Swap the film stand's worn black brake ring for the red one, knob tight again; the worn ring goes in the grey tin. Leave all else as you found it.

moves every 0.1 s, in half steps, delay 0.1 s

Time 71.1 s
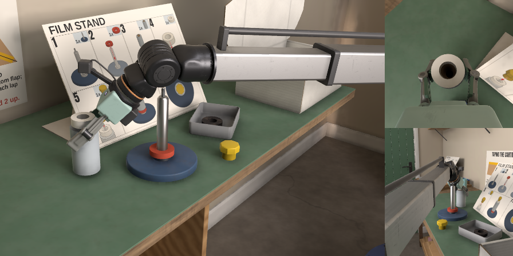C526 R449612466429570497496500600055e513574478

R508422503
R520394506
R537376510
R553370514
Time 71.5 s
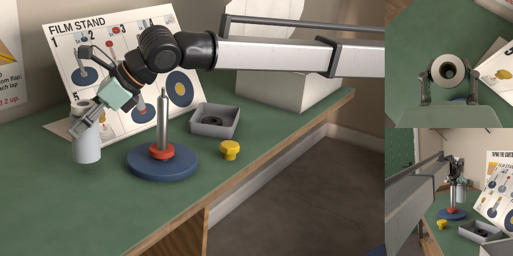C526 R451600467429570497496500600055e515561478

R567372519
R579378522
R588386523
R594392525
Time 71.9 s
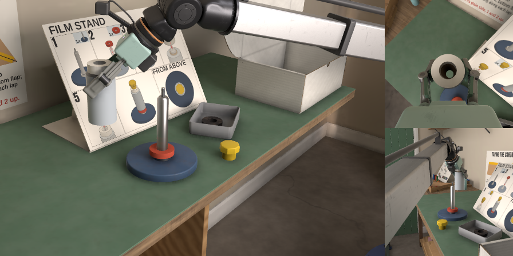C526 R460582469429570497496500600055e523547481

R602402528
R604412529
R596434526
R582458522
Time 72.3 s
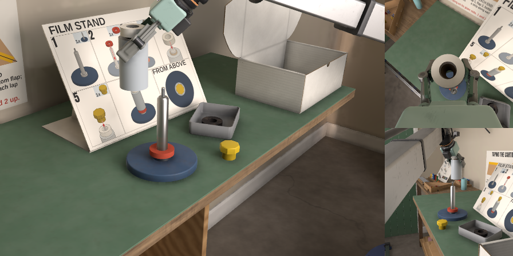C526 R478563474429570497496500600055e542530486

R559490516
R537508510
R517512507
hold
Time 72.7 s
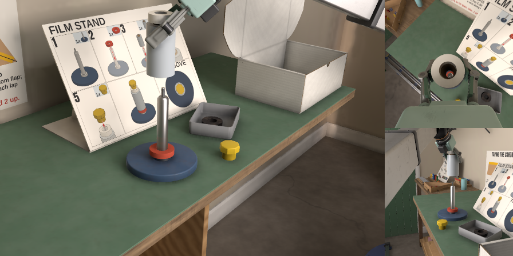C526 R488561476429570497496500600055e549529488

R502502501
hold
hold
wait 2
R502516501
